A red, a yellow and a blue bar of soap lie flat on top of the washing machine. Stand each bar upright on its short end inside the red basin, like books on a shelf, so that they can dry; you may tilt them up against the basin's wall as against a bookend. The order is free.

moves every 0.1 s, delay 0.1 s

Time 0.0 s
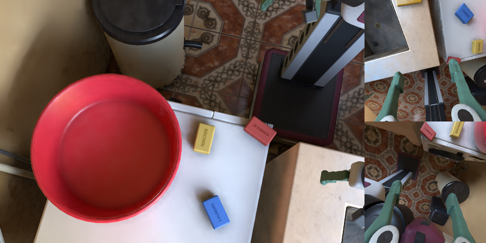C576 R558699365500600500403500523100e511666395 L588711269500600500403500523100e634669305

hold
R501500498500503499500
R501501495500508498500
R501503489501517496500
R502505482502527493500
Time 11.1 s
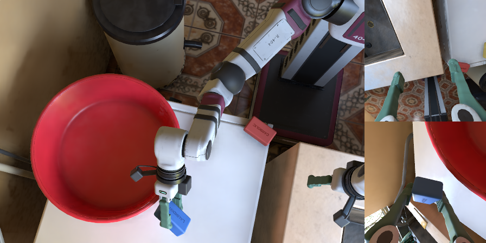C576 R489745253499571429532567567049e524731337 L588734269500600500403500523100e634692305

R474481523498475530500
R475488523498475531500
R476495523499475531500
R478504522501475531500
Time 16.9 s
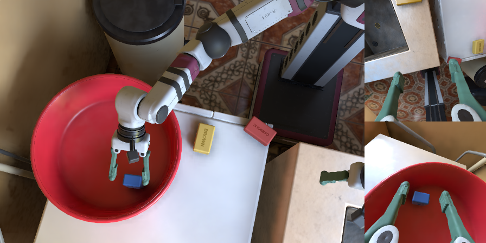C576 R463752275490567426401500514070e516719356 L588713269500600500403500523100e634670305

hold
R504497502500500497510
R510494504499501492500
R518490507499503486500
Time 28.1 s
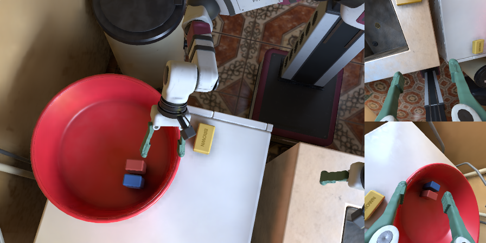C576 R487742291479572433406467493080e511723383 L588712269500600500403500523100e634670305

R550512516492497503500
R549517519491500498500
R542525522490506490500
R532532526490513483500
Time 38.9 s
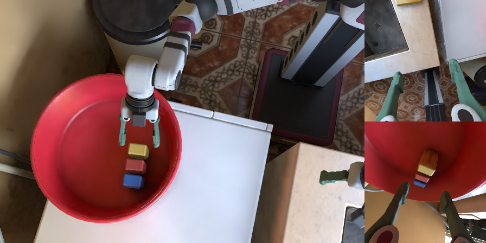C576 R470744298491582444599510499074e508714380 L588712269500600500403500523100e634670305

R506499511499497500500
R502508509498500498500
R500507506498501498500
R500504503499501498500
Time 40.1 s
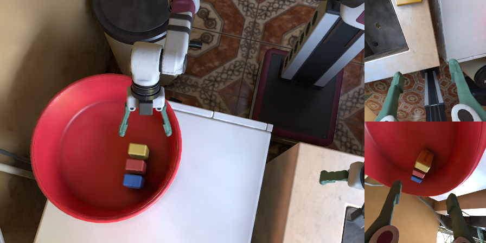C576 R474741303493582443599511503100e506707389 L588712269500600500403500523100e634670305

R500500500
hold
hold
hold
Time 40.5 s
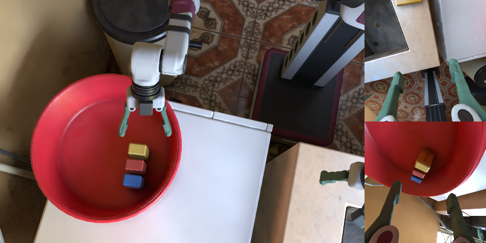C576 R474741303493582443599511503100e506707389 L588712269500600500403500523100e634670305

hold
hold
hold
hold
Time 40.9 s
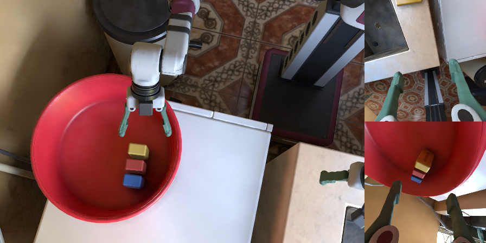C576 R474741303493582443599511503100e506707389 L588712269500600500403500523100e634670305

done
